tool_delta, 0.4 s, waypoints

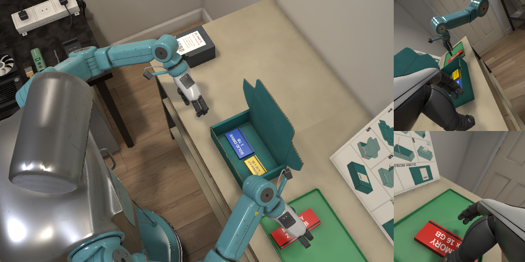R 229 1143 277, 29 94 18, 52 0 -85, 85, tips 15 -3 125, 21 97 125, 4 97 125. L -74 1096 657, 7 99 -8, -67 11 73, 48, tips 15 -16 124, 21 -78 125, 4 -78 125. Base. Camera 1209, -5 89 46, 100 6 0

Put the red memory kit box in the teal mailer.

R499502504499500501497t500502500i500497500m500497500 L500500500500500500501t500500500i499499501m500499501 B500500500
